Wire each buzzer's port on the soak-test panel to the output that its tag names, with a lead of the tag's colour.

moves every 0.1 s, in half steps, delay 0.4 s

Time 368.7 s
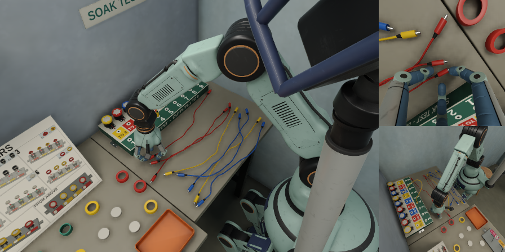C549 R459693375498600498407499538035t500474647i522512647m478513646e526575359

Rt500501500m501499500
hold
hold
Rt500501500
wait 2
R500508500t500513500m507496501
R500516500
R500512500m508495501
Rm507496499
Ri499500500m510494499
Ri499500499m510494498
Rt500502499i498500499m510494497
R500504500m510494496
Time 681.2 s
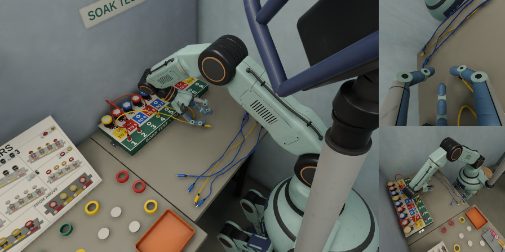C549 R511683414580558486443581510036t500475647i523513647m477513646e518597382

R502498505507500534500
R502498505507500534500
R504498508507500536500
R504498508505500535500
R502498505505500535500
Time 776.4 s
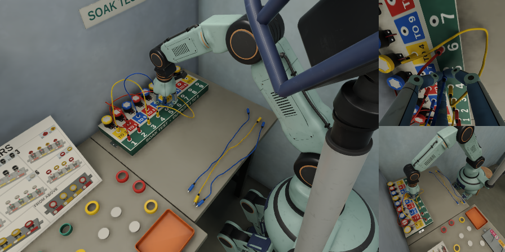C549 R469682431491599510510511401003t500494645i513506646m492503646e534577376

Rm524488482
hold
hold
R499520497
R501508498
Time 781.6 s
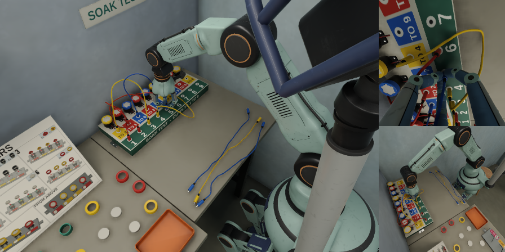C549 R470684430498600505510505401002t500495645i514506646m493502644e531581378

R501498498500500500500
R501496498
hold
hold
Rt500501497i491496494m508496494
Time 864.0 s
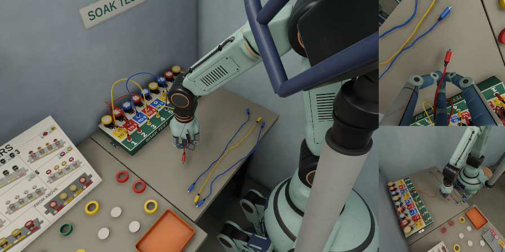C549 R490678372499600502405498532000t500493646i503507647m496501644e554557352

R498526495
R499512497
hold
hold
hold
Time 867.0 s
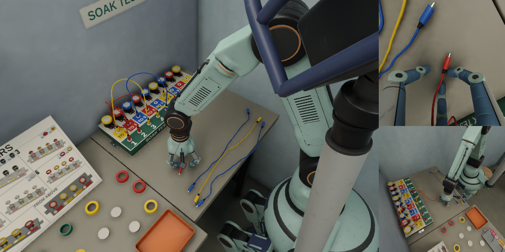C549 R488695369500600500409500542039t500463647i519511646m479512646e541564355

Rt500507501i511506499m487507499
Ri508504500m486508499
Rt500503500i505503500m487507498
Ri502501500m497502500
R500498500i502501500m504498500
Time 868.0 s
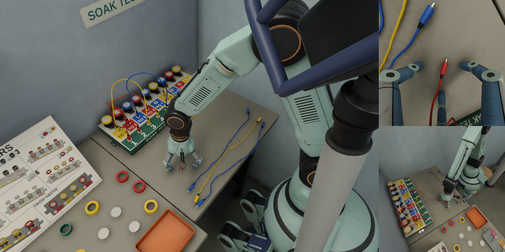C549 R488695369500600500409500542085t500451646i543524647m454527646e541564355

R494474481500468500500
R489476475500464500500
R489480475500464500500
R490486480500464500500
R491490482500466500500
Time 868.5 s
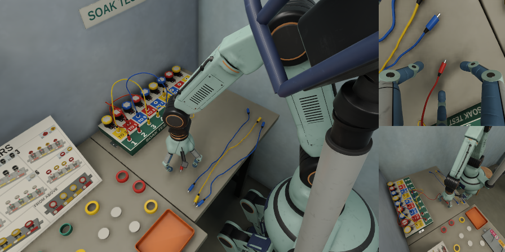C549 R487690366500600500405500531082t500451646i542525647m458524647e543562354

R494494487500470500500
R496496492500478500500
hold
R500500500500498500500
hold
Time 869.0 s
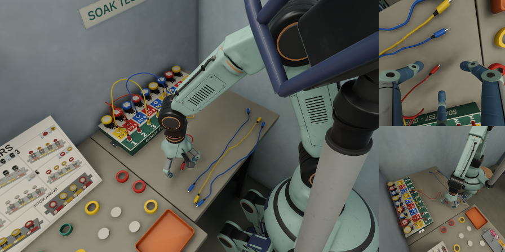C549 R485686360500600500400500498082t500451646i542525647m458524647e545560351

hold
hold
hold
hold
hold
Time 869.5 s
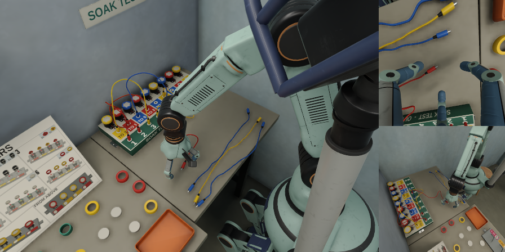C549 R485685360500600500400500491082t500451646i542525647m458524647e545560351

hold
hold
hold
hold
hold
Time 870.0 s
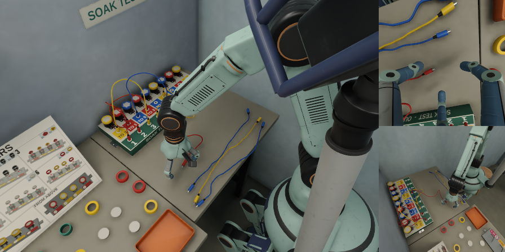C549 R485685360500600500400500491082t500451646i542525647m458524647e545560351

hold
hold
hold
hold
hold
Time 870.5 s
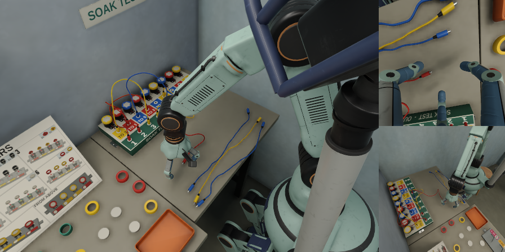C549 R485685360500600500400500491082t500451646i542525647m458524647e545560351

hold
hold
hold
hold
hold
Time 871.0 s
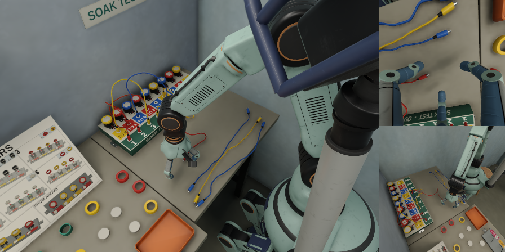C549 R485685360500600500400500491082t500451646i542525647m458524647e545560351

hold
hold
hold
hold
hold
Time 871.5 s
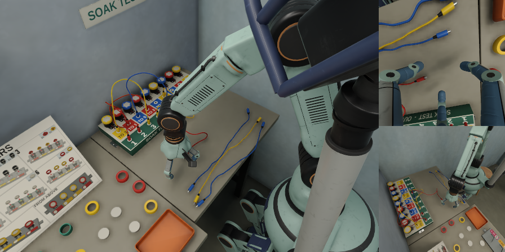C549 R485685360500600500400500491082t500451646i542525647m458524647e545560351

hold
hold
hold
hold
hold
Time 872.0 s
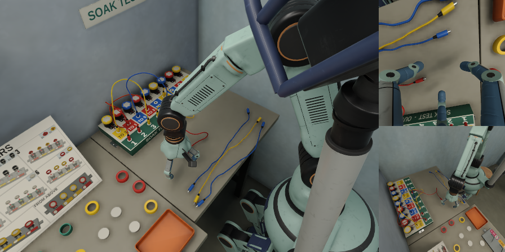C549 R485685360500600500400500491082t500451646i542525647m458524647e545560351

hold
hold
Rt500519500i487492500m513493500
Rt500518501i488493501m512493501
Rt500518500i488493500m512493500
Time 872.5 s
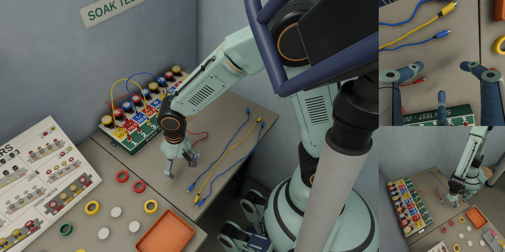C549 R485685360500600500400500491082t500451646i542525647m458524647e545560351

Rt500511500i489493500m512493500
hold
hold
hold
hold
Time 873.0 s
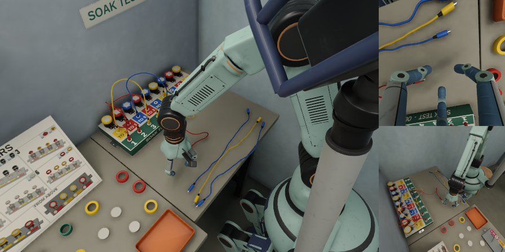C549 R485685360500600500400500491051t500470647i530518647m469518647e545560351

hold
R500498500500510500500
R500498500500520500500
R501498503500530500500
R502496505498536499500
R504496508498538499500
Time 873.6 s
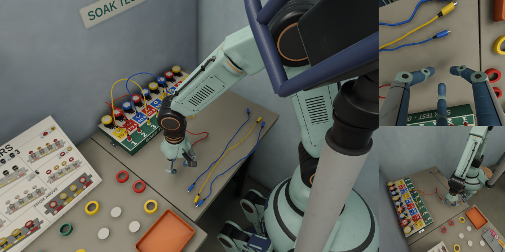C549 R485685360500600500400500491036t500475647i523513647m477513647e545560351

R506498508500538500500
R509500511500538500500
R508498513498538499500
R508498513498538499500
R506500513500538500500
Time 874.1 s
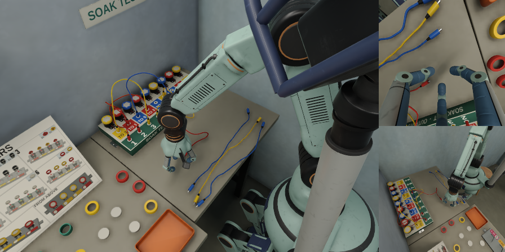C549 R485684361500600499402500519036t500475647i523513647m477513647e546560351

R508500513500538500500
R508498513500538500500
R508498513500538500500
R509500511500536500500
R509500511498536499500
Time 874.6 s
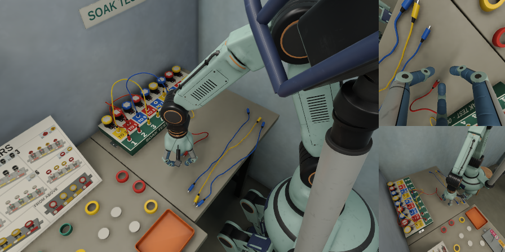C549 R487684364500600499415501553036t500475647i523513647m477513647e547560352

R506500513498538499500
R506500513500538500500
R508500513500538500500
R508500513500538500500
R508500513500536500500
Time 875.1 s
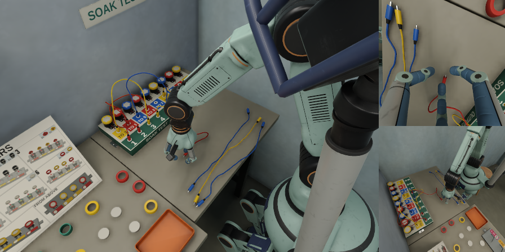C549 R489684367500600498439501579036t500475647i523513647m477513647e549559353

R508500513500536500500
R508500513498538499500
R509500511498538499500
R508500513500538500500
R508500513500538500500
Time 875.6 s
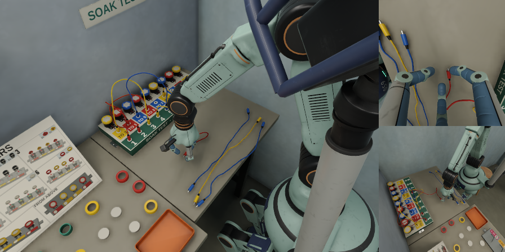C549 R491684371499600498471502596036t500475647i523513647m477513647e550559353

R508500513500538500500
R507500511500538500500
R509500511498538499500
R509500511498538499500
R507500511500538500500
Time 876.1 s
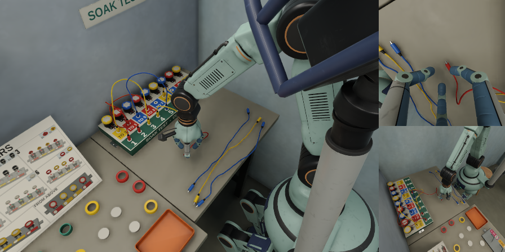C549 R494684374499600498507502600036t500475647i523513647m477513647e551559354

R506500508501532498500
R504500508501524498500
R502500505500514500500
R501500503
hold
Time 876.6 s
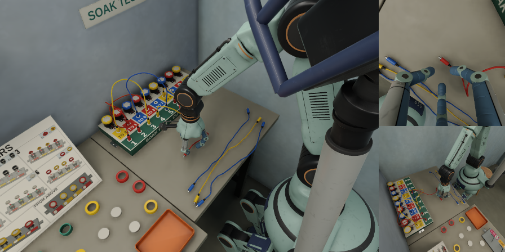C549 R496684378498600498543503590036t500475647i523513647m477513647e552558355

hold
hold
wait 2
R491510501
R482520502
R480532502
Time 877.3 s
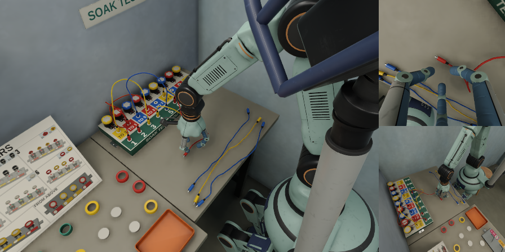C549 R496684379498600498553503585036t500475647i523513647m477513647e552558355

R482538502
R489530501
R496520501500500500500
R500510500
hold
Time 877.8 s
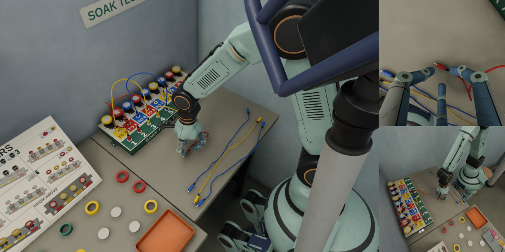C549 R493689379499600498553503585036t500475647i523513647m477513647e548560357

hold
Ri499500500m501500500
hold
hold
Rm501499500
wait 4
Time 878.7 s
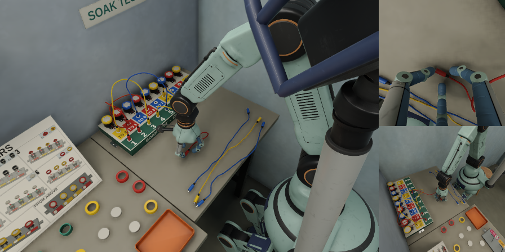C549 R492693379499600498553503585035t500475647i523513647m478513647e544563358

Rm501500500
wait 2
R500508500i492495501m508495501
R500516500
R500512500i491495500m509495500
Ri492495499m506496499
Rt500501499i490495497m508495497
Ri490495497
Rm504498498
Rt500502499i492496497m504499498
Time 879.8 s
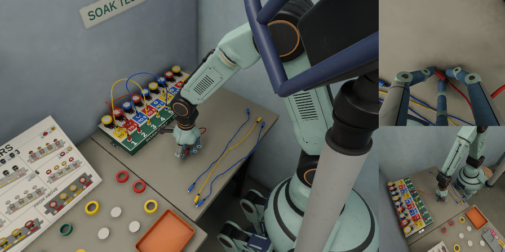C549 R492695379499600498553503585022t500475647i515508648m487508648e543564359

Rm505500498
Rt500503500i494497496m506500498
Rt500504500i495498496m507500497
R502500501495500502500t500505500i497499497m508501497
R502500501487500506500
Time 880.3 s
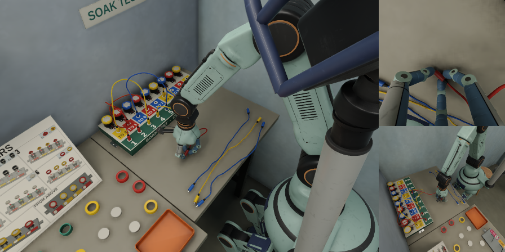C549 R492695379499600498553503585016t500475646i509505647m489505647e543564359

R503500503479500512500
R502498505473500516500
R504498506470500519500
R502498505468500521500
R502498505468500521500
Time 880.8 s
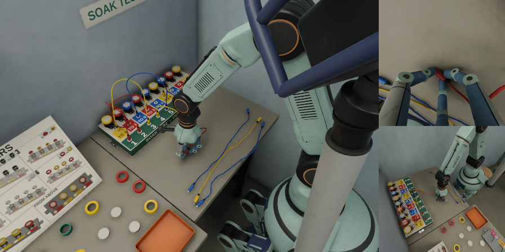C549 R492695379495600491552510585016t500477647i511507647m491508647e543564360

R502500505468498521500
R502500505468498521500
R502500505466500520500
R502500505468500521500
R502500505468500521500
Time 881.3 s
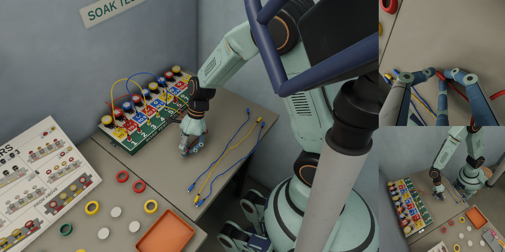C549 R493694380478590463548543577016t500477647i512507647m491508647e545566367

R504502506468500519500
R504504506468500519500t500497499i498499500m498497500
R503502503476500515500t500496499i497498500m497496500
R502500501486500510500t500495498i496497500m497494500
R500500500492500504500t500498499i495497499
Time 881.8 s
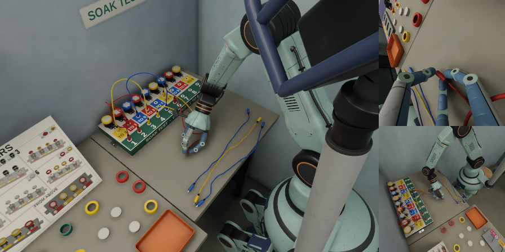C549 R493693380462569438537572559016t500477647i512507647m491508647e543574381

R500500500497500501500t500501501i495498499m502498500
Ri496500498m505502499
Rt500502501i498502498m508505499
Rt500509500i501504498m510508497
Rt500512500i502505499m511508496
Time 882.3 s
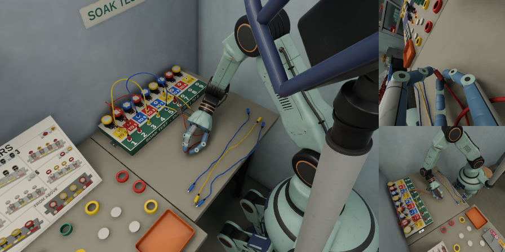C549 R493693381456555429529584546018t500473646i509504647m486502647e541581390

Ri502504498m510505495
Ri499501499m507500496
Ri495497498m502493497
Ri492494499m496486499
Rt500502499i493494501m494487501
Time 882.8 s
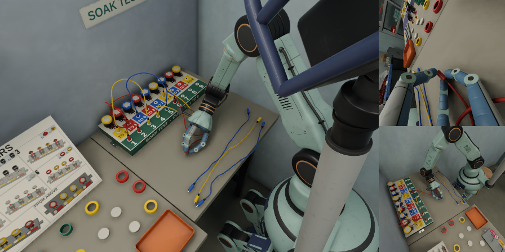C549 R493693381456554429529584546015t500483647i513509647m493511646e541581390

hold
hold
Ri501500498m502506500
Rt500506497i504502499m505511500
Rt500509496i507504500m506513500
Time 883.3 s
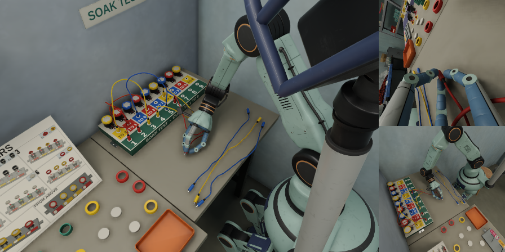C549 R493693381456554429529584546010t500484648i510506647m489503646e541581390

Rt500509496i505501499m506512499
Rt500506497i501499498m503505499
Rt500500499i495495497m500497499
Rt500494503i490493497m496489500
Rt500489505i491495499m495487500
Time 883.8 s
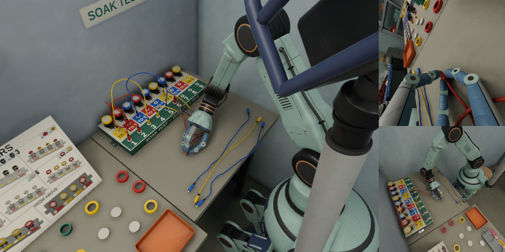C549 R493693381456554429529584546012t500490645i514509648m492512647e541581390

Rt500502499i494498497m504491496
Rt500513494i488495492m515491491
R500498500t500519490i484493488m521491487
R500492500t500517492i484492490m520490488
R500486500i484492490
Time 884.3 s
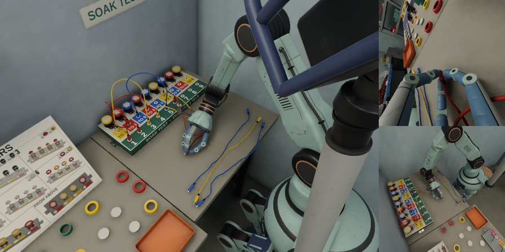C549 R493693381456554429529584546010t500484648i510504646m488504647e541581390

R500480500i484491489m520489487
R500476500t500516491m520488486
R500474500i483490488m521488486
R500474500i482490488
R500476500t500517490m522487485
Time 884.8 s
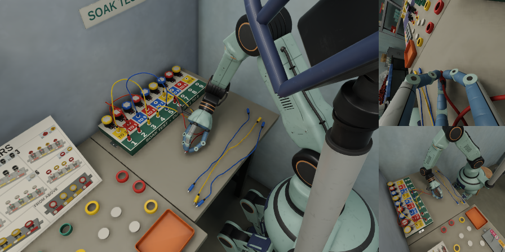C549 R493691381456555429529584546005t500489646i510505645m491505646e542580389

R500482500i481490487
R500490500t500518490m522487484
R500496500t500518489i480489486m523486483
R500498500
hold
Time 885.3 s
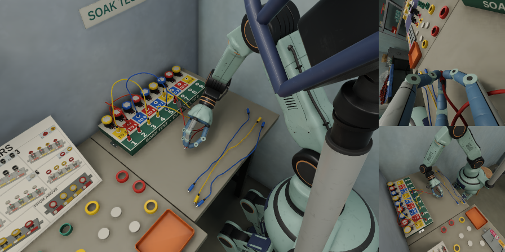C549 R493684381456555429529584546005t500489646i510505645m491505646e544576385

Rt500519489i479488485m524486482
Rt500519488i478488484m525485481
R499498502502496501500t500520488
R498494506508490501500
R497486514514482503500
R497478522520476505500
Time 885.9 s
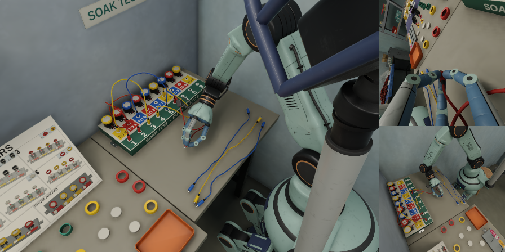C549 R493683381456554429529584546005t500490646i510505645m491506646e545575385

R495470532523472506500
R494460542523470506500
R491454550523470506500
R491448558523470506500
R492442561524470504500
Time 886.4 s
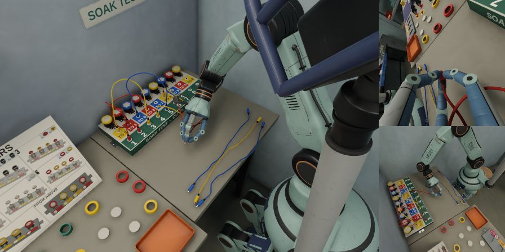C549 R493680385465562430518578560005t500490646i510505645m492506646e545574382

R494442561524470504500
R492442565523470506500
R491448564521470505500
R492450567523470506500
R491454569523470506500
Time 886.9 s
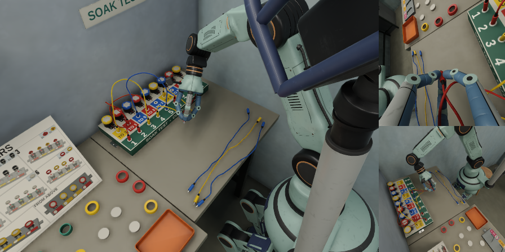C549 R491666400481576438495563578005t500490646i510505645m492506646e546571379

R492456571523470506500
R491462575523470506500
R490468577523470506500
R490476577523472506500
R491482582526472505500
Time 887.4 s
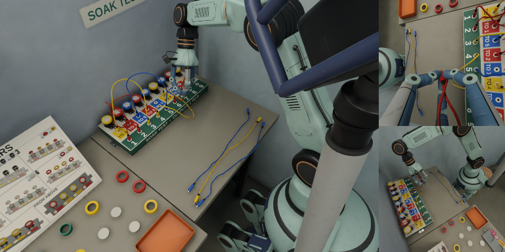C549 R489653419492587451468544584005t500490646i510505645m492505646e544573381

R491490582526470505500
R491498582523470506500
R491506582523470506500
R492516580525470507500
R492528573525470507500
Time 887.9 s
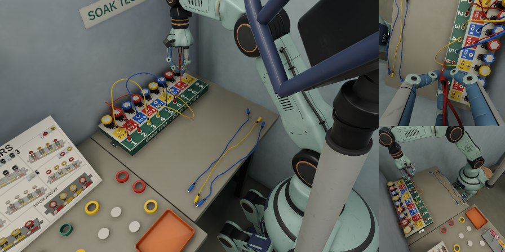C549 R487646441498596471443523579005t500490646i510505645m492506646e540581388

R491544563525470507500
R492562548525470507500
R494568530523472506500
R495570513523474506500
R496566505520478505500
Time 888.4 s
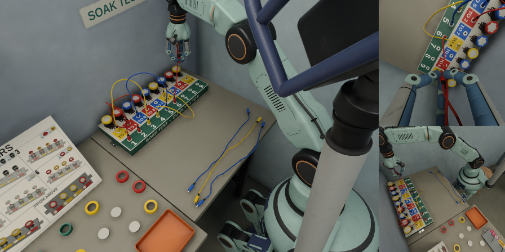C549 R485651463498600492422503562005t500490646i510505645m492506646e537591396

R497554501512486502500
R497542503
R497528503
R499516502
hold
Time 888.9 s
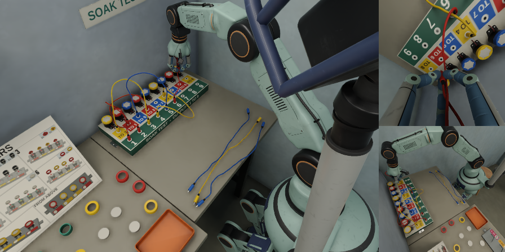C549 R484669469493599510409489541005t500490646i510505645m492505646e538588393

hold
hold
hold
hold
R500506500497500503500
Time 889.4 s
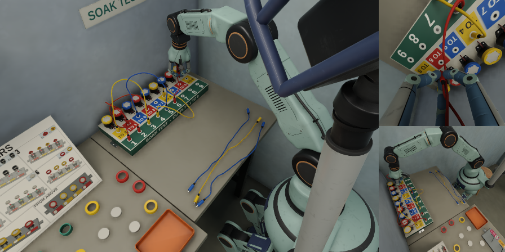C549 R483674470493599511409489540005t500490646i510505645m492505646e537589394

R500514500492500506500
R499522502487500508500
R499526502484500509500
R501528503487500506500
R499524502494500504500
R500522500497500503500
R500518500
